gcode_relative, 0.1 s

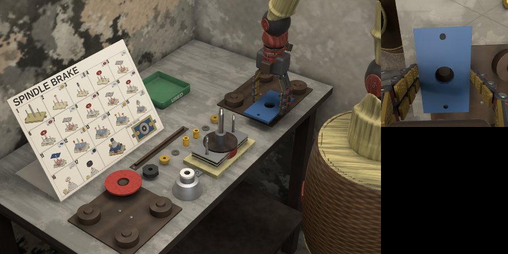R 333 -334 53, -1 0 -100, 91 -41 -1, 89. Base. Camera 223 1225 1072, 19 -79 -58, -97 -22 -1

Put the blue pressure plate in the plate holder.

G91 G1 X0.3 Y1.4 Z-2.8 A0.0 B0.0 C0.0 S79.1
